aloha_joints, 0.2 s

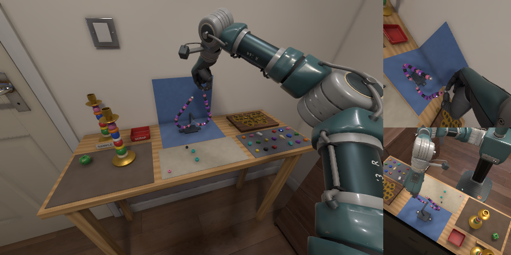R joints 120 42 -93 74 -96 85 -168, 640 -244 218, -2 -28 -96, 97 24 -9, 0, tips 17 34 107, 19 55 108, 7 44 67, -10 42 60, -21 40 54. Torso joints 443. Base. Head -18 33. Camera 138 -30 401, 79 -25 -55, -30 -95 0
[2.099, 0.729, -1.629, 1.289, -1.669, 1.492, -2.939, 0.00, 0.017, 0.034, 0.107, 0.019, 0.055, 0.108, 0.007, 0.044, 0.067, -0.010, 0.042, 0.060, -0.021, 0.040, 0.054, 0.443, 0.000, 0.000, 0.000, -0.308, 0.583]

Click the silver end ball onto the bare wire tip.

[2.095, 0.736, -1.630, 1.299, -1.672, 1.487, -2.934, 0.00, 0.018, 0.037, 0.105, 0.020, 0.052, 0.106, 0.006, 0.044, 0.067, -0.010, 0.042, 0.060, -0.021, 0.040, 0.054, 0.443, 0.000, 0.000, 0.000, -0.309, 0.583]
